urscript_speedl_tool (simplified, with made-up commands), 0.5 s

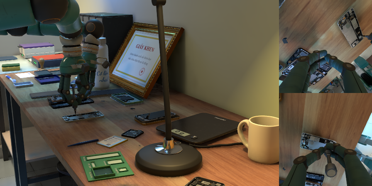R -213 324 1196, 0 100 0, -73 0 -68, 4, tips 0 -10 145, 12 9 146, -12 13 146. L -214 337 1347, -21 95 -23, -33 -29 -90, 0, tips 0 6 145, 12 -4 146, -12 -3 146. Base. Camera 391, -1 25 97, 100 2 0

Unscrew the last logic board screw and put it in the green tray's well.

right: speedl(in_tool([0.001, 0.009, -0.001, -0.01, 0.01, 1.89]), a=5)
right: rq_move(255)
right: set_thumb([0.000, 0.013, -0.008])
right: set_index([0.000, -0.011, -0.006])
right: set_middle([0.000, -0.010, -0.006])
left: speedl(in_tool([0.000, 0.000, 0.000, 0.00, 0.00, 0.00]), a=5)
left: rq_move(255)
left: set_thumb([0.000, 0.000, 0.000])
left: set_index([0.000, 0.000, 0.000])
left: set_middle([0.000, 0.000, 0.000])
set_base([0.000, 0.000, 0.000])
